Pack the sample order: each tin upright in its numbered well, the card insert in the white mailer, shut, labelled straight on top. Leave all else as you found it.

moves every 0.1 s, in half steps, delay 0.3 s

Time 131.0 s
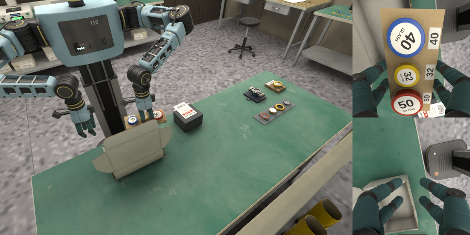C545 R403641379500600500467500594028t518478631i519522631m481522631r481477631e328573371 L461644399500600500468500595073t519545631i519456631m481456631r481545631e500560459

R508484383500512500500 L447538426498482499500
R508482370500514500500 L439542416498480499500
R507480365500514500500 L438542418498480499500
R507480365498514499500 L446536430498480499500e419538440
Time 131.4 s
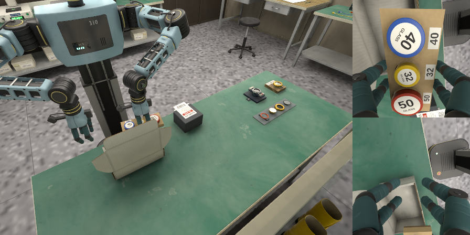C545 R405640367500600500471500596035t518474631i519526631m481526631r481475631e329572371 L456648391500600501461499592073t519545631i519456631m481456631r481545631e493564451

R508480370498514499500 L458528446498484499500
R508480390498512499500 L473514466
R506484413497512501500 L487506485497494501500
R506488448
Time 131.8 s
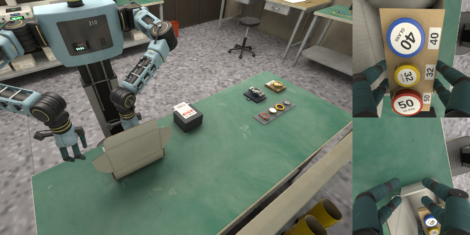C545 R406637344500600501479499598036t518474631i519526631m481526631r481474631e335571370 L447655378500600501451499587073t519545631i519456631m481456631r481545631e480571440

hold
L502494505498500499500
R499498502 L500494504
R498498504498500499500
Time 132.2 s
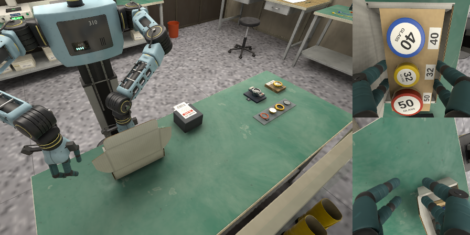C545 R407635332500600501484499599036t518474631i519526631m481526631r481474631e341571370 L445656376500600500449499586073t519545631i519456631m481456631r481545631e478572439

hold
hold
hold
hold
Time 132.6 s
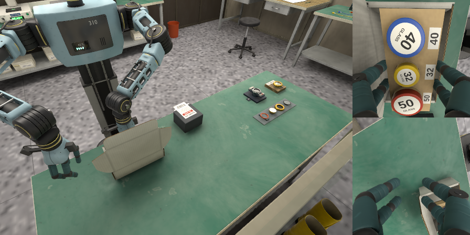C545 R407635332500600500484500599036t518474631i519526631m481526631r481474631e340571370 L445656376500600500449500586073t519545631i519456631m481456631r481545631e478572439

hold
R503498503 L503496503
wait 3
L500496504
hold
